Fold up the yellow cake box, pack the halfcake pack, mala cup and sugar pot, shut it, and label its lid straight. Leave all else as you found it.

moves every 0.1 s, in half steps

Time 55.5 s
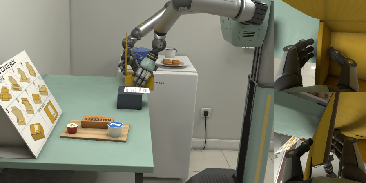C518 R492636751508560421593524528040t500471645i523525645m500528647r477528647e553548828 L503637703456589487498514599040t500532644i523474646m500474646r477474646e549526657

Lt500496500i500502500
hold
hold
hold
hold
hold
hold
Rt500502500
hold
hold
Ri500531504
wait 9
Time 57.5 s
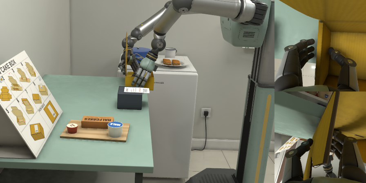C518 R492636751508560421593524528040t500471645i523525645m500528647r477528647e553548828 L503637703456589487499514599038t500532645i523476646m500476646r477476646e549527656

hold
hold
hold
hold
hold
hold
hold
hold
hold
Rt500502499
hold
hold
hold
hold
hold
hold
Rt500502500
Ri500532504
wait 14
L498502499500500500500
hold
L497502498t500495499i500501500m500502500r500502500
hold
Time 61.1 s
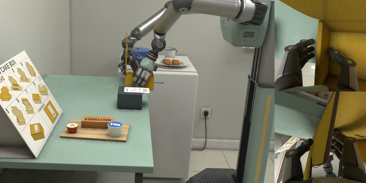C518 R492636751508560421593524528040t500471645i523525645m500528647r477528647e553548828 L503637703456589487499514599037t500531644i523476646m500476646r477477646e549527656

Li500502500
Li500501500
Lt500497500i500498501m500498501r500498501
Lt500498501i500496501m500496501r500496501
L496504492504498501500t500499501i500495501m500495501r500495501
L496506492507498500500
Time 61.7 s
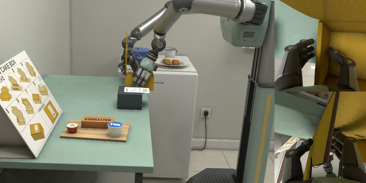C518 R492636751508560421593524528040t500471645i523525645m500528647r477528647e553548828 L503637703456589488498513599039t500531645i523474647m500474647r477474647e549527655

L496508492508498499500t500498500m500498500
L496508492507500500500t500497500
Ri500533504 L498508493507500500500
L498508493506500499500t500495500
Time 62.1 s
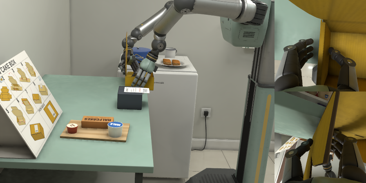C518 R492636751508560421593524528040t500471645i523525645m500528647r477528647e553548828 L503637702456590493498506600042t500532645i523473647m500472647r477473647e551528651

Lt500495499
Lt500494499
L496508495500498500500
Lt500498500i500504500m500504500r500504500
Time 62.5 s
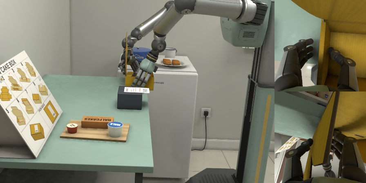C518 R492636751508560421593524528040t500471645i523525645m500528647r477528647e553548828 L503637702456590495498504600041t500532645i523473647m500472647r477473647e551528649

Ri500533503 L498506493t500499500i500506500m500505500r500506500
Lm500505500
Rt500501500 Li500506500m500505500r500506500
Lt500499500i500506500m500505500r500506500
